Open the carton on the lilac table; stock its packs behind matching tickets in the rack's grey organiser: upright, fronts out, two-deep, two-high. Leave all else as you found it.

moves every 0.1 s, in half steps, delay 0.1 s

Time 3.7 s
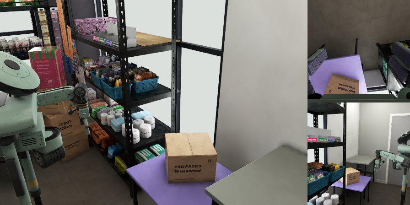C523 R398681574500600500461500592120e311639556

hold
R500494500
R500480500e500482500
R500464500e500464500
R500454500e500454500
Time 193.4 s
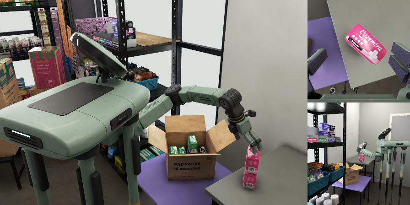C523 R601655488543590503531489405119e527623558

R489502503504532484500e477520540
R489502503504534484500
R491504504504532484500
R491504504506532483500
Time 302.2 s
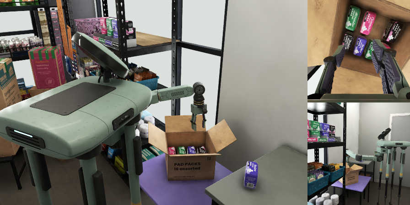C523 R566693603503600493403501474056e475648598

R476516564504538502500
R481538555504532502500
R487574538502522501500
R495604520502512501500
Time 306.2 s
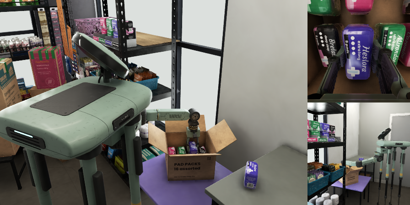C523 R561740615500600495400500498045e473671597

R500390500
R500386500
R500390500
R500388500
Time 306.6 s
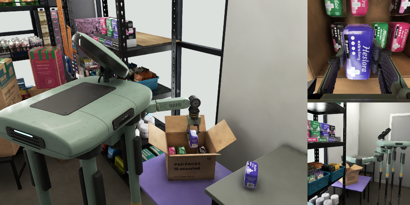C523 R561717615500600495400500498045e473660598

R500388500
R501390498
R505404485500492500500e511432492
R515428463500478500500e507438490
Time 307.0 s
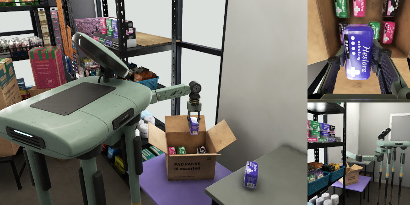C523 R561693615500600495400500498045e474648598

R521450446500468500500e511460492
R525470438500464500500
R523482438500462500500
R523484438500462500500
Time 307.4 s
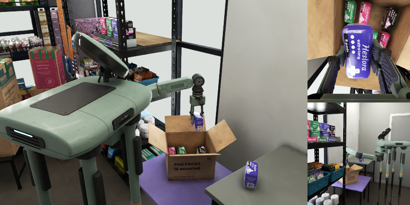C523 R565681605501600495403500478045e476638596

R523484438498462499500
R525484437498462499500
R523484438499462502500
R524484436499462502500
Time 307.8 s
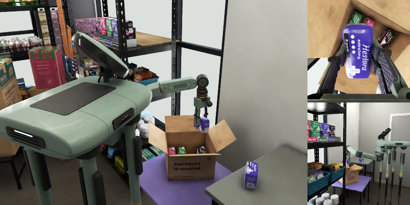C523 R570677591503600496413501451045e480635595

R524484436498462499500
R524482436498462499500
R522482439500462500500
R523484438500462500500
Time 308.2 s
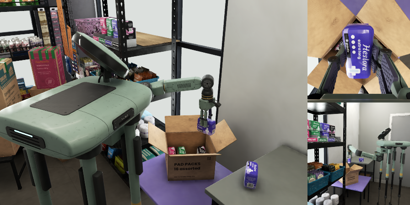C523 R575674577504600496430500429045e485630592

R524484436500462500500
R523484438500462500500e533490483
R523482438498462499500e533492483
R523484438498464499500e535486480
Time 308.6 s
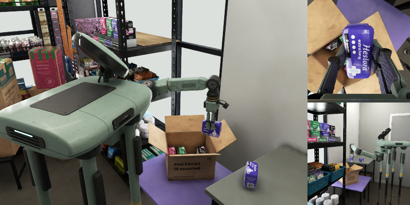C523 R581670562505600498456500410045e494626587

R524482440500464500500
R524482436500462500500
R523484438500462500500
R523484438500462500500
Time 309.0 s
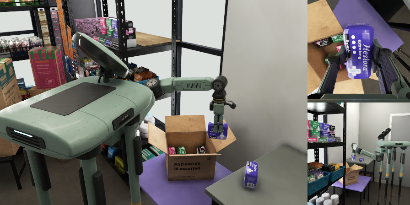C523 R585667550505600499479500402045e499622583

R524482436498462499500
R523482438500464500500e538490470
R522484439500462500500e541494467
R525484438500462500500e540492464
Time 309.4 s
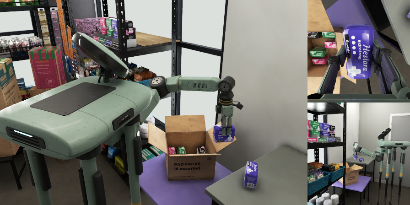C523 R591663535505600501510500400045e510618574

R524484436500462500500e546502463
R524482436501462498500e544504462
R524486436501462498500
R523486438500462500500
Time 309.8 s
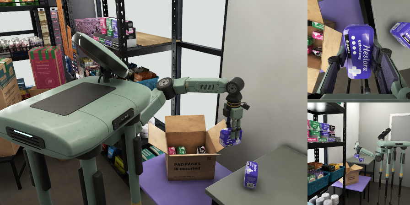C523 R595660523505600502534500406045e517618568

R523488438498462499500
R523492438498464499500
R523496438500462500500
R524498436500462500500
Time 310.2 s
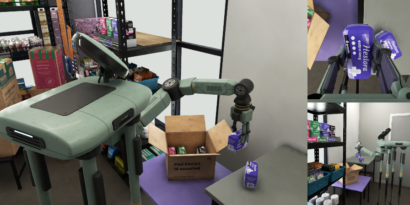C523 R600657510504600503559500419045e524615558

R523500438501464498500
R523500438501464498500
R523500438500462500500
R523500438498462499500
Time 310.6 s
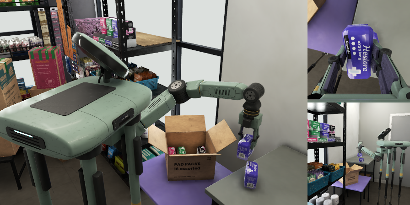C523 R605657496503600505579500439045e531613545

R519510449499470497500
R513528466501480498500
R505538485500490500500
R503534495
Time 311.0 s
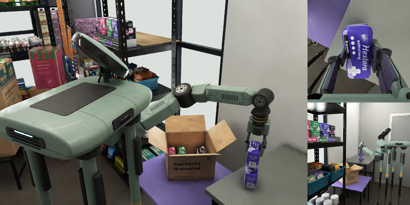C523 R609660485502600505591500458045e536615535

R500524500
R498510499
hold
hold
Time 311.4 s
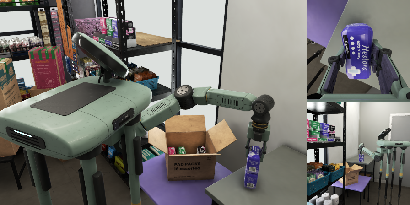C523 R609665485502600505591500459045e537617536

hold
R500500500500500500540
R500500500500500500540
R500500500500500500540
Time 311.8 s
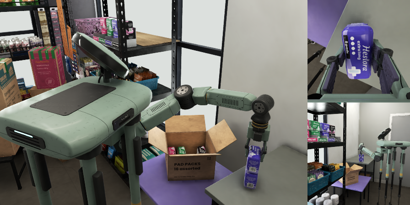C523 R609665485502600505591500459054e537617536

R500500500500500500540
R500500500500500500540
R500500500500500500540
R500500500500500500540
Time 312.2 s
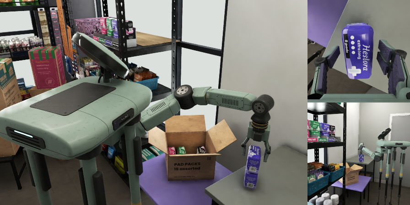C523 R609665485502600505591500459083e537617536

R500500500500500500532
hold
hold
hold
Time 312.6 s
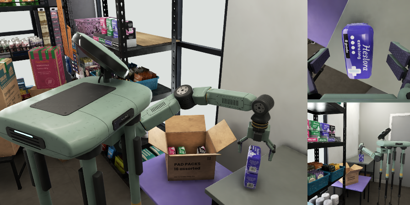C523 R609665485502600505591500459117e537617536

hold
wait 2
R500486500
R502458501
R499442502501506498500
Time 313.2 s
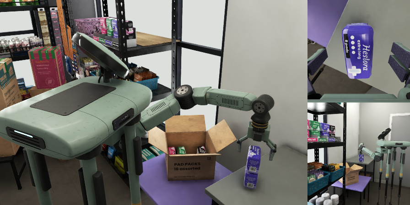C523 R609664485502600505591500459119e537616536

R495448502504516493500
R491466504506526488500e488494523
R491486504506530483500e492510538
R490502506506532483500e493520544
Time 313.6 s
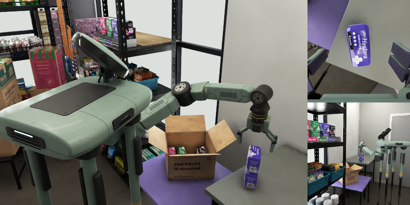C523 R608654485508599507586497450119e535613536

R491504504505532485500e490516542
R489502504505532485500e486508540
R489502504506532483500e485508539
R488504505506532483500e491524540
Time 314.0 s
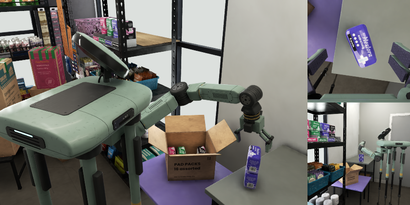C523 R606654486522597507571489431119e533615545

R491504504505532485500e492526538
R491502504505532485500e485516537
R491500504506532483500e482508536
R490502506508532484500
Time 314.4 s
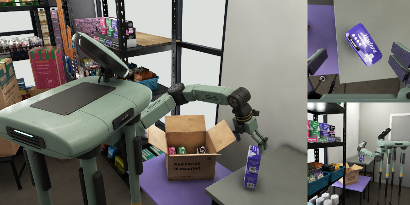C523 R604655487537593504548485414119e529620556

R489504504505532485500
R489504504505532485500
R489502504505532485500
R489502504506532483500
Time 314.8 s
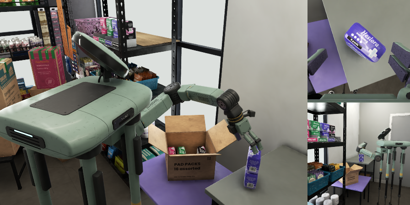C523 R602655488547588499527485405119e525622562

R490502506506532483500
R490502506505532485500
R489502504505532485500
R489504504505532485500
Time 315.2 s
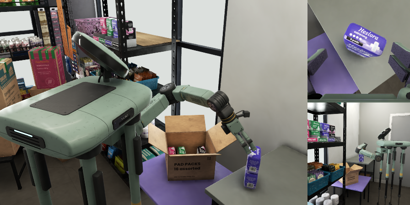C523 R600655489556582491502488401119e520626570

R489502504506532483500
R489502504506532483500
R489506504506532483500
R492524503503528481500
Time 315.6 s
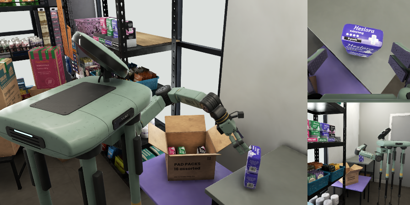C523 R597656490563575481477494403119e514631577

R496552503499522475500e469572538
R502576501494514472500e470594536
R503592499490508470500e468610533
R502586496489502474500
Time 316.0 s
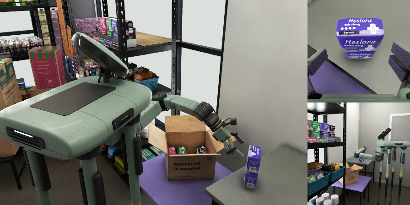C523 R596666490571564470461500408119e508646585

R501570498492500480500
R501542498495500488500
R500520500
hold
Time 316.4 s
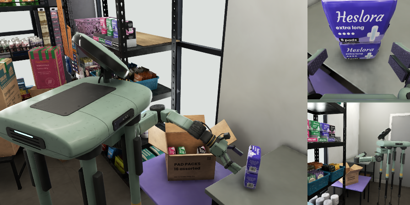C523 R597681489579550465460500409119e503665588

hold
hold
R518504491500494500500
R534508481500490500500
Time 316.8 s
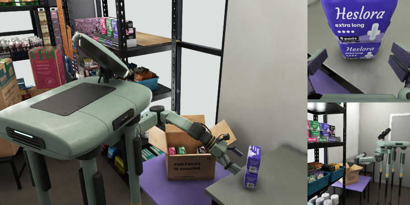C523 R597681490579550465460500409119e503665588

R540512478500490500500
R536510482
R534508486
R532506489
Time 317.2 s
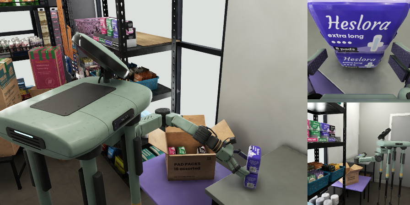C523 R604683486581550470465500406119e512667582

R530506489
R528506489e519496485
R517504493
hold
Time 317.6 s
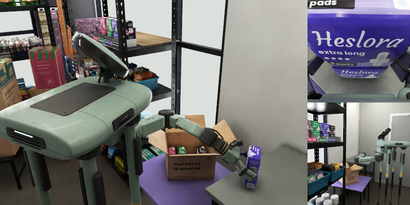C523 R611684483581550470465500406119e516667579

hold
hold
R500500500500498500466
hold
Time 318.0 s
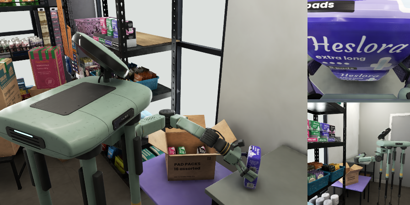C523 R612685483581550470466500406118e517667578

hold
hold
hold
hold
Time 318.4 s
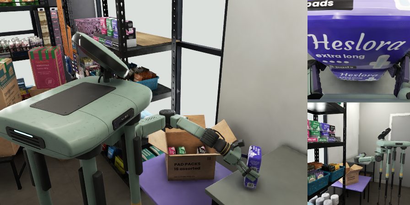C523 R612685483581550470466500406095e517667578

hold
hold
hold
hold
